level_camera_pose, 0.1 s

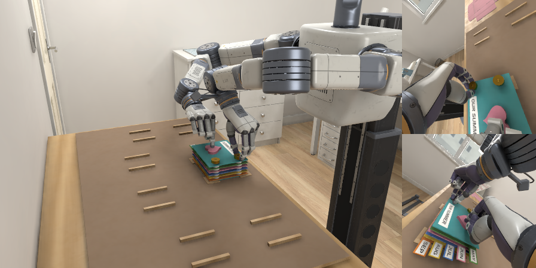R 24 442 977, 17 86 -48, 29 -51 -81, 0, tips 21 44 81, 17 50 125, 6 43 75, -10 40 66, -22 39 60. L 103 445 917, 1 100 -1, -62 1 78, 10, tips 14 -34 124, 24 -65 126, 6 -54 123, -10 -43 56, -22 -42 51. Base. Camera 518, -1 39 92, 100 2 0
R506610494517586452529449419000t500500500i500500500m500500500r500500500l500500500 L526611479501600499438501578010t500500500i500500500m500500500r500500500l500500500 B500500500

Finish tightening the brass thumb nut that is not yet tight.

R506611494517586452529449419000t501500500i499501500 L525612478501600499440501580000t503483495i497517493m500504498
